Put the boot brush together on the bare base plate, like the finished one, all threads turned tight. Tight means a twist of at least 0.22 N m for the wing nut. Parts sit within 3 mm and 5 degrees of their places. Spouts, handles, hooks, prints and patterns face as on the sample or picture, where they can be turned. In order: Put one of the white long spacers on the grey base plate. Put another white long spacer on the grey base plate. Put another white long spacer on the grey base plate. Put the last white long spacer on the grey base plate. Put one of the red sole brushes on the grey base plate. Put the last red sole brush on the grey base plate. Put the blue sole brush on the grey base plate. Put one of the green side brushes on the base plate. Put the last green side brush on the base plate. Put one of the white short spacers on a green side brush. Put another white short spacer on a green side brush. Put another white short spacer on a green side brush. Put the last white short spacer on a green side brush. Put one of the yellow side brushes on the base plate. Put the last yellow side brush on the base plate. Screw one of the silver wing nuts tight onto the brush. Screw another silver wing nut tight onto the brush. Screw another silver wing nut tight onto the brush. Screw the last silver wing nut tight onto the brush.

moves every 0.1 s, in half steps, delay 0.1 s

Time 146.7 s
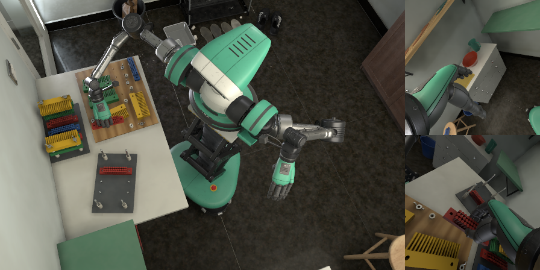C565 R410901449500600501536501407023t516528624i521566626m504565625r488564622l472562610e446826532 L587822346500600500520500598096t515512623i521394624m504394625r487393622l472396602e655823402

R507436437498508499500
R514462414501510498500
R513480398500512500500
R514492390500512500500
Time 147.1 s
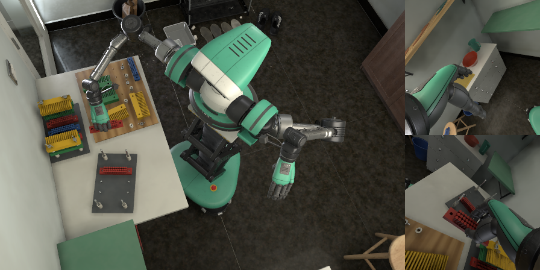C565 R412892433500600500530500404023t516528624i521566626m504565625r488564622l472562610e441829527 L587822346500600500520500598096t515512623i521394624m504394625r487393622l472396602e655822402

R515494388500512500500
R515494388500512500500
R514494390499514502500
R516496390499514502500t498519494
